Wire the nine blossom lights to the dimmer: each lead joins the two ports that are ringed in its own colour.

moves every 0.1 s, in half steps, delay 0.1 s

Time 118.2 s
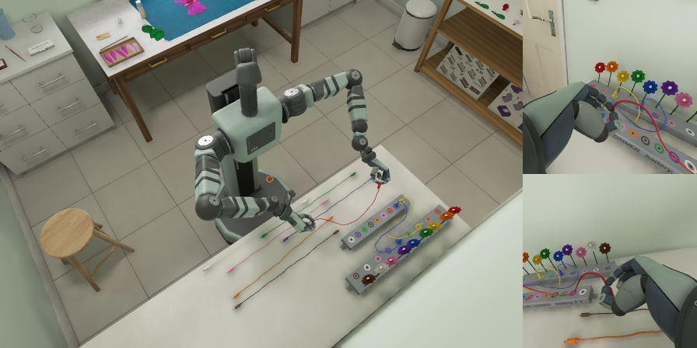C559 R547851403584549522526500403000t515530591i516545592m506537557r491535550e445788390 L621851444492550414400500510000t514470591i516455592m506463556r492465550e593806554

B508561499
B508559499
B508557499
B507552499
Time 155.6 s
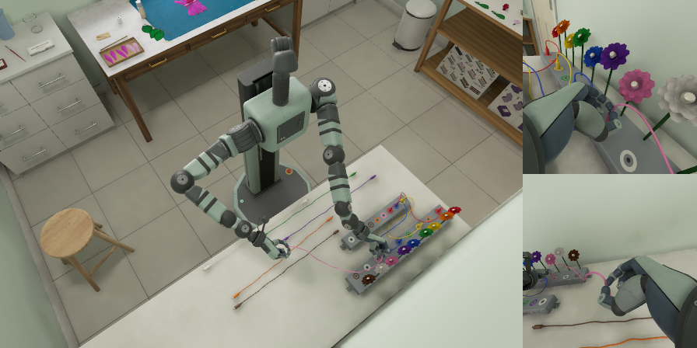C559 R517851373584550522525500403000t515530591i516545592m505537556r491536549e415805426 L613875369518549415404492475000t515469590i516455592m506463556r491464549e566825465

L499504507e496508502
L499504507e505502502
Le505500502
L499500507e507498501
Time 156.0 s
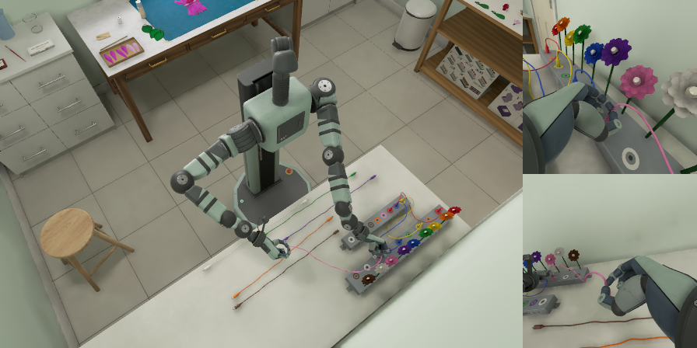C559 R517851373584550522525500403000t515530591i516545592m505537556r491536549e415805426 L612876369518548414404492475000t515469590i516455592m506463556r491464549e566827466

L498500510e513492500
L499500512e520488499
L501500511e516494501
L505502509e505502502
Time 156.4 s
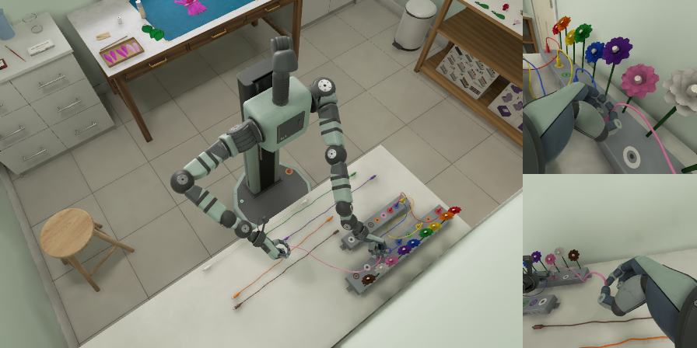C559 R517851373584550522525500403000t515530591i516545592m505537556r491536549e415805426 L612877370518548414404492475000t515469590i516455592m506463556r491464549e569825466

L501502506i500504498r500501501e499510503
L497504506e501508502
L497506508t500496498e505504502
L498508510501500502500t500495498i501505497m500500499r500499499e508504503
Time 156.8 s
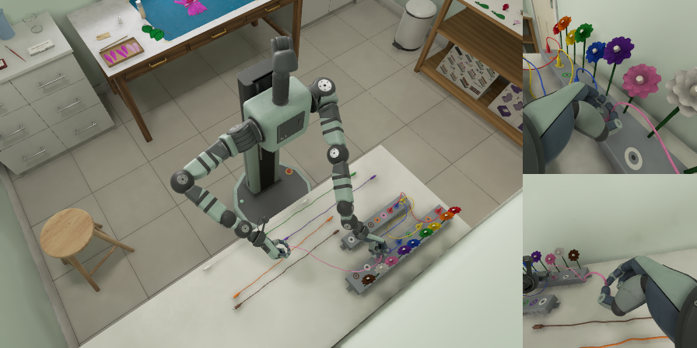C559 R517851374584550522525500403000t515530591i516545592m505537556r491536549e415805426 L613877370519548414404492475000t515469590i516455592m506463556r491465550e571824466

Lt500494498i501506497m500500498r500499498e505502502
Lt500493497i501506496
L497506506i501507496m500500498
Lr500499499
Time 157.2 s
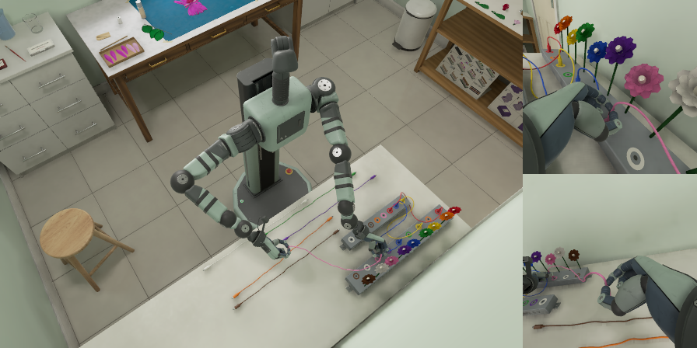C559 R517851374584550522525500403000t515530591i516545592m505537556r491536549e415805426 L613877371519548414404492474000t515469590i516455592m506463554r491464548e573824466

hold
hold
hold
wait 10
L497504504
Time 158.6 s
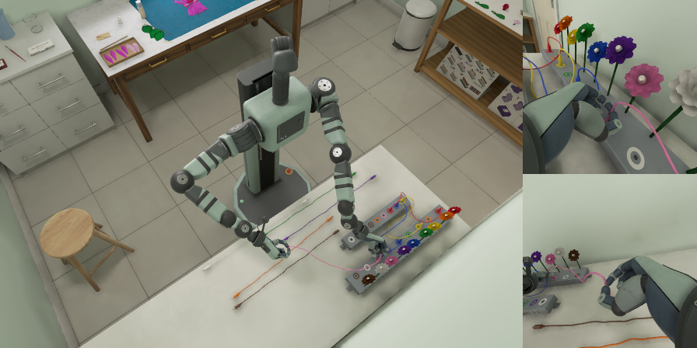C559 R517851374584550522525500403000t515530591i516545592m505537556r491536549e415805426 L613877371519548414404492474000t515469590i516455592m506463553r491463547e573824466

L498504501e489512501
L496510502e486520503
L496520505e482526505
L492530506e480530506
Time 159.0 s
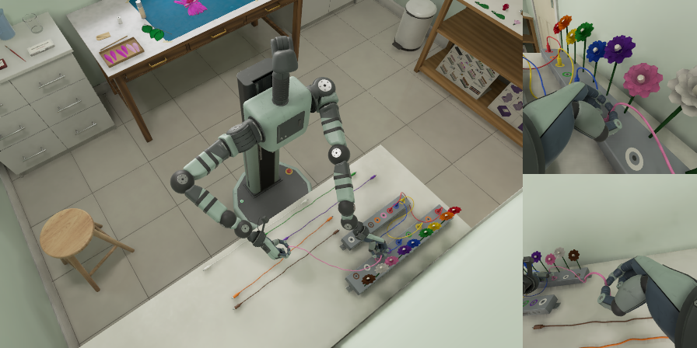C559 R517851374584550522525500403000t515530591i516545592m505537556r491536549e415805426 L613878370519548414404492474000t515469590i516455592m506463553r491463547e572825466

L490538507e480532506
L488542508
L488544508
L488546508
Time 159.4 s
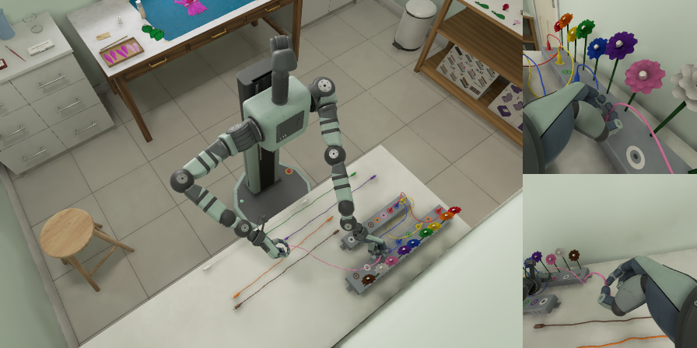C559 R517851374584550522525500403000t515530591i516545592m505537556r491536549e416805426 L613879370520546414404493474000t515470590i516456591m506463553r491463547e569829467

L488542511
L491530509e517500502
L493518508e538488503
L495508507e533490503
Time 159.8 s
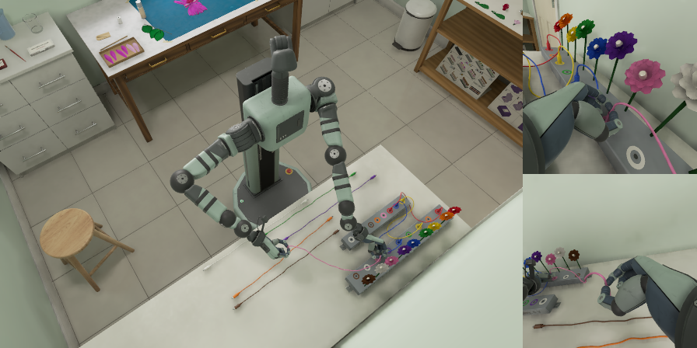C559 R517851374584550522525500403000t515530591i516545592m505537556r491536549e416805425 L613879370520547414404493474000t516470590i516456591m506463553r491463547e570829467

L497502506e522492502
L498500505e510498502
L498502505
hold
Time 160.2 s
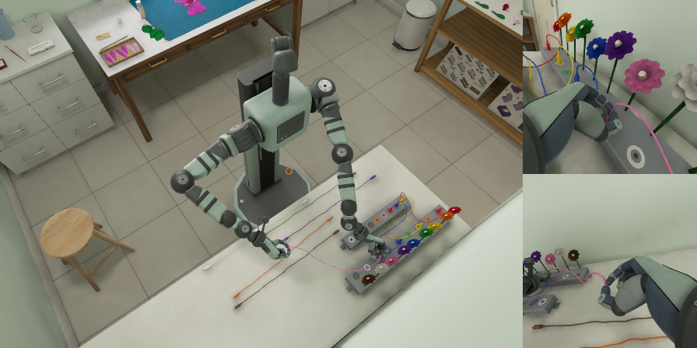C559 R517851373584550522525500403000t515530591i516545592m505537556r491536549e416805426 L613879370519549415404492474000t515469590i516455592m506463553r491463547e576826467

hold
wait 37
R520498512 L498500505
R542496524 Lt500497498i500501498m500500502r500501502
R562496533 L499496507t500505501i499494499m500500505r500501504
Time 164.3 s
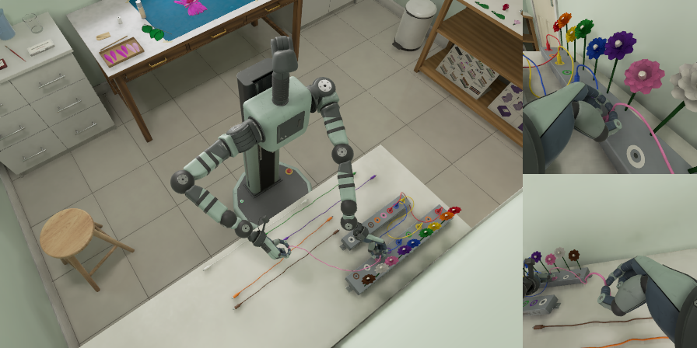C559 R519851374584550522525500403000t515530591i516545592m505537556r491536549e416804425 L613879370519549415404492474000t514469590i516455592m506463553r491463547e576826467

R578496543503500501500 L498492514t500509501i499489500m500499507r500503506
R587496547 L496482527t500510501i499489500m500501506r500501505
R590494548 L493468538t500505500i499493500m499500504r500501504
R590494548500500500500 L487450545i500498500m500501503
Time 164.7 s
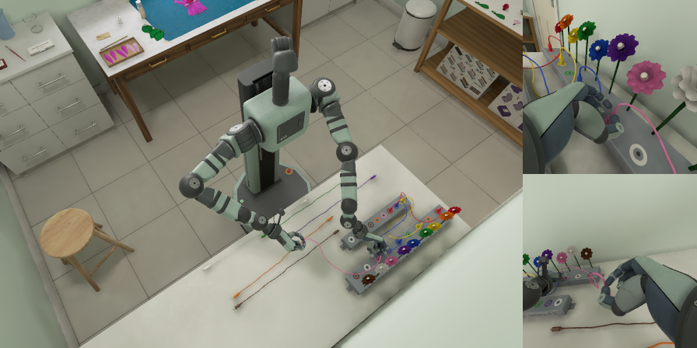C559 R535851382584550523525502403000t515530591i516545592m505537556r491536549e429795415 L612878373519549415404492475010t514476591i515445592m506463560r491466553e582822468

R588496549 L483434549
R588496549503500501500 L486428552502502499500m500500501
R590494548e597486474 L495432555502506499500
R590494548 L517454563504516498500
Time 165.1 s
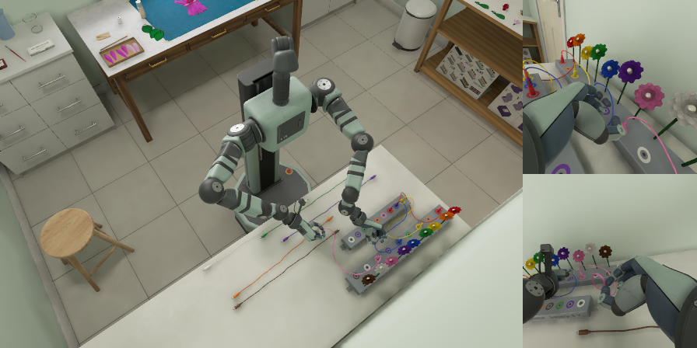C559 R555851393583550524526503403000t515530591i516545592m505537556r491536549e449789407 L609865383518549415403492475012t514478591i515443591m505464563r491466555e596812473

R590496548502500499500 L540480572507524496500
R590496548 L557498579509528495500
R590496548501500502500 L563508582509532495500
R588496549 L564510584509534495500
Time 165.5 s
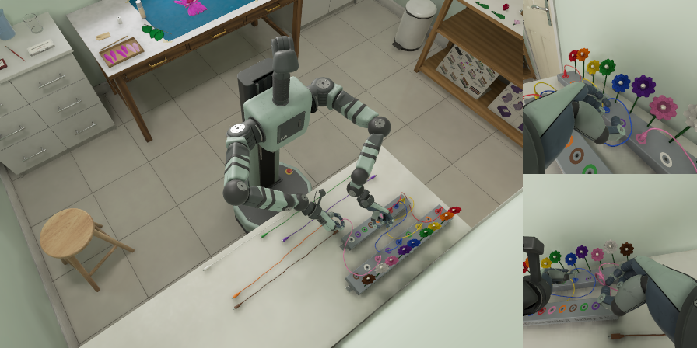C559 R575850403583549524526504403000t515530591i516545592m505537556r491536549e471787404 L617859397506552415401496491012t514478591i515443591m505463563r491466555e614802488

R588496549503500501500 L563510587511536494500
R587496547 L562508585509536495500e542464611
R587496545 L562508580509534495500e534486609
R587496545 L564508580509534495500
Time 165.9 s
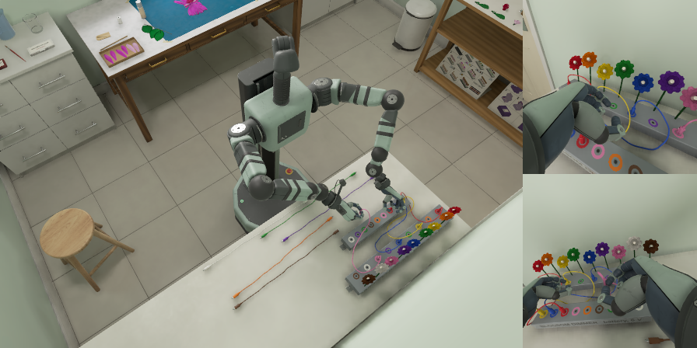C559 R595850414583550525526506404000t515530591i516545592m505537556r491536549e493786408 L631862416487559420401500516012t514478591i515443591m505463563r491466555e627791512

R587496545503500501500 L564506580508534494500
R582504541 L562506580508534494500
R573514532 L561508579508536494500
R557534515 L561510579508536494500
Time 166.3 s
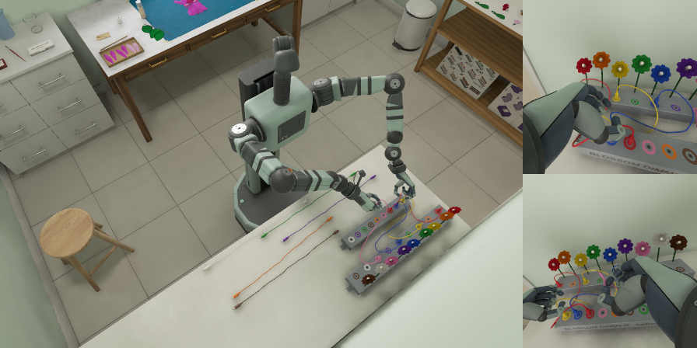C559 R615850423583550526526508404000t515530591i516545592m505537556r491536549e511790416 L645864434470565430409502541012t514478591i515443591m505463563r491466555e631791534

R543556500 L561510579511534494500
R528570492 L560508577511534494500
R515572490 L560508577509534495500
R506564495 L559510580509534495500
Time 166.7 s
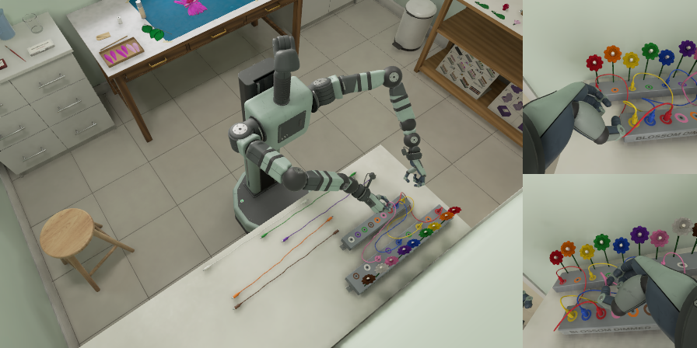C559 R626861425583550526526508404000t515530591i516545592m505537556r491536549e521800422 L659867452456571444423502563012t514478591i515443591m505463563r491466555e631793544

R503554501 L557508574508532494500
R501538502 L545504560506526495500
R498522501 L529502543505518497500
R497510499 L512500523504510498500
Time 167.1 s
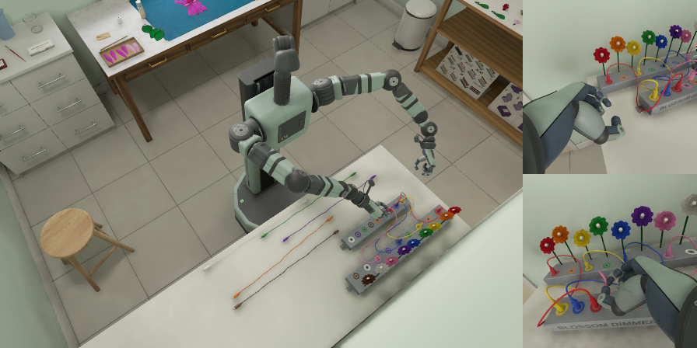C559 R628874424583550526526508404000t515530591i516545592m505537556r491536549e524808425 L672869468448576460439501580012t514478591i515443591m505463563r491466555e631799544

hold
R496498500
hold
hold
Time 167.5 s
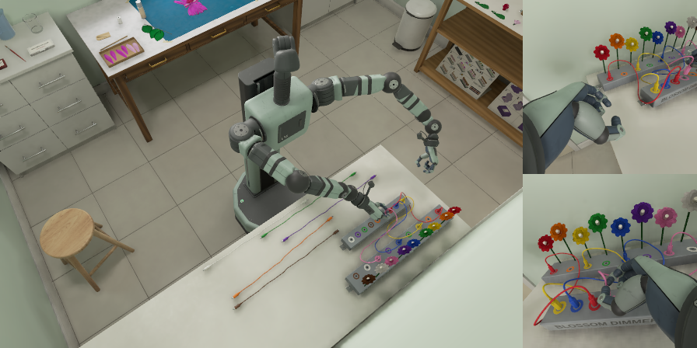C559 R628875424583550526526508404000t515530591i516545592m505537556r491536549e525810426 L674870471447577463443500582012t514478591i515443591m505463563r491466555e632801543

hold
R495498498 L496496500
L493496499
R495498498
hold
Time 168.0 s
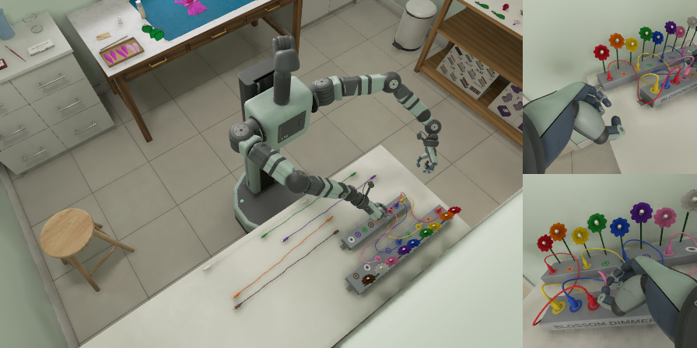C559 R628875424583550526526508404000t515530591i516545592m505537556r491536549e524809425 L674870471447577463443500582012t514478591i515443591m505463563r491466555e632800543

L496496500
hold
R498498501497500504500
R498498501492500511500
R501498502486500516500
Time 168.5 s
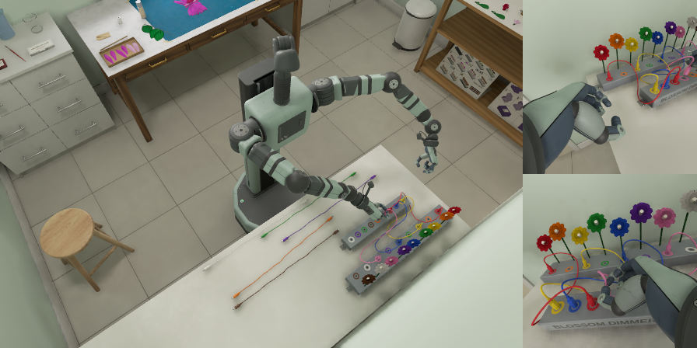C559 R628876424582551526526507404000t515530591i516545592m505537556r491536549e524809425 L674869471447577463443500582012t514478591i515443591m505463563r491466555e632800543

R501498502483500520500
R499500503488500515500
R498502501495502507500
R498506501
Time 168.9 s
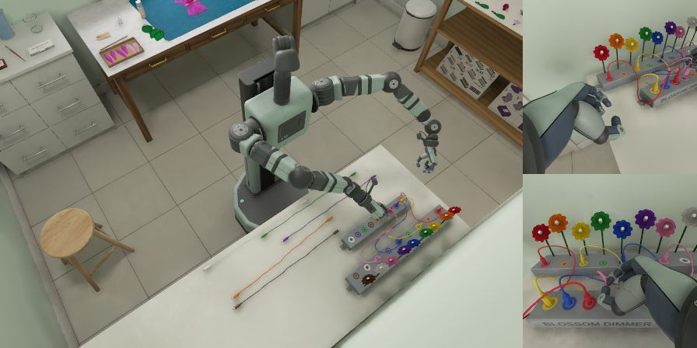C559 R628876424575563520526500403000t515530591i516545592m505537556r491536549e528807429 L674869471447576463443500582012t514478591i515443591m505463563r491466555e632800543

R498506501500500500500
R496504502
hold
R495500503
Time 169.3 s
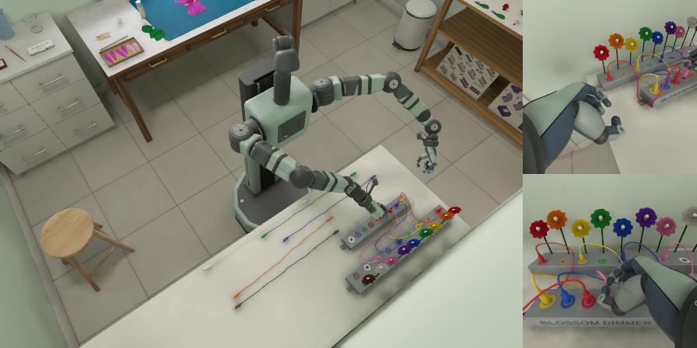C559 R628878424574564519525500403000t515530591i516545592m505537556r491536549e528808430 L674869471447577463443500582012t514478591i515443591m505463563r491466555e632800543

R494500501
R496502497
R498502496
R499504498t500504498
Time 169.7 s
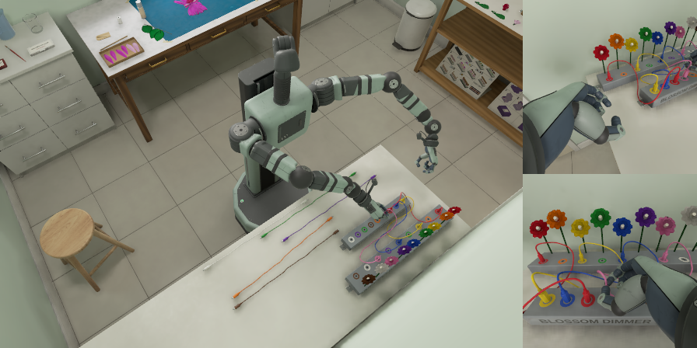C559 R628878424574564519525500403000t515530591i516545592m505537556r491536549e528808429 L674869471447577463443500582012t514478591i515443591m505463563r491466555e632800543

R499504503t500505497i501495497
R496504505m500500499r500500499
R495506503t500506497i501494497m500500498
R496508500t500507497r500500498
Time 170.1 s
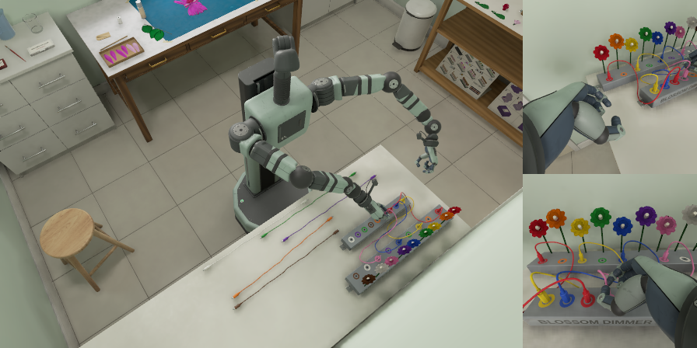C559 R628878424574564519525500403000t516530591i517544592m505537556r491536549e528809430 L674869471447577463443500582012t514478591i515443591m505463563r491466555e632800543

R496508500i501493496m500500498
Ri500493496r500501499
hold
hold
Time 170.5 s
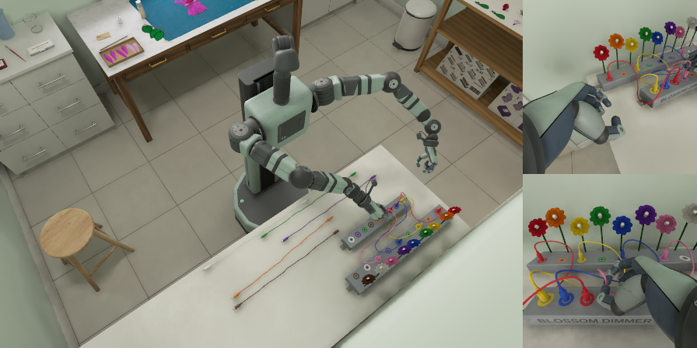C559 R628879424575564519525500403000t516530591i519544591m505537553r491536547e528809430 L674869471447577463443500582012t514478591i515443591m505463563r491466555e632800543

hold
hold
hold
hold
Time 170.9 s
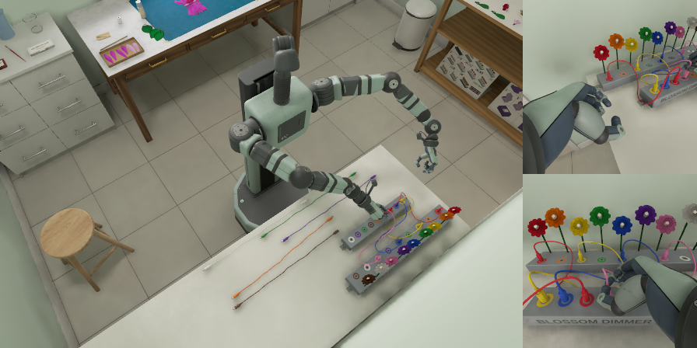C559 R628879423575564519525500403000t516530590i516544592m505537553r491536547e528809430 L674869471447577463443500582012t514478591i515443591m505463563r491466555e632800543

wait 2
R496512502
R496520505
R495526507
R493530508
